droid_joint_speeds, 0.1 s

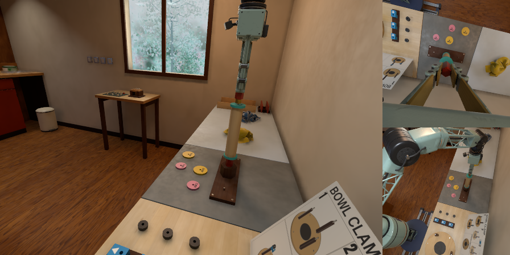R joints 41 47 69 0 64 45, 743 -624 423, 0 0 -100, 100 7 0, 27. Torso joints 288. Base. Camera 0 -654 516, 90 26 -36, 30 -95 5

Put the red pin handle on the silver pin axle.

[0.00, 0.02, -0.03, 0.00, 0.02, 1.53, 0.90, 0.000, 0.000, 0.000, 0.00]
